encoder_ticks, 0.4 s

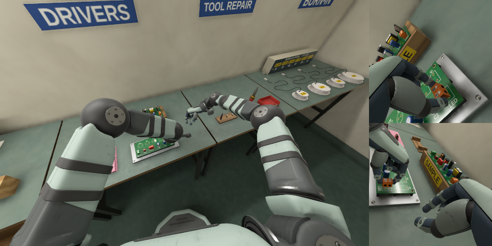R joints 98 22 39 51 -14 -58 -54, 599 -108 107, -32 30 -90, 48 87 12, 4, tips 13 27 104, 13 51 106, 6 37 62, -9 34 55. L joints 115 -12 40 91 52 11 27, 536 12 53, 1 0 -100, -97 -26 -1, 10, tips 13 -23 105, 13 -52 105, 5 -38 53, -9 -36 47. Torso joints 721. Base. Camera 133 -13 651, 65 -9 -76, -14 -99 0
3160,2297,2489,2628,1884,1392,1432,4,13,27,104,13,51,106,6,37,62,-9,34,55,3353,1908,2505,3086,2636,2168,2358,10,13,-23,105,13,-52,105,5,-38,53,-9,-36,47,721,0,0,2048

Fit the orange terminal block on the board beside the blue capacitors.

3160,2297,2489,2629,1884,1393,1432,4,13,27,104,13,52,106,6,36,62,-9,34,55,3344,1906,2500,3078,2632,2171,2356,0,14,-35,102,15,-40,102,5,-38,53,-8,-36,47,721,0,0,2048
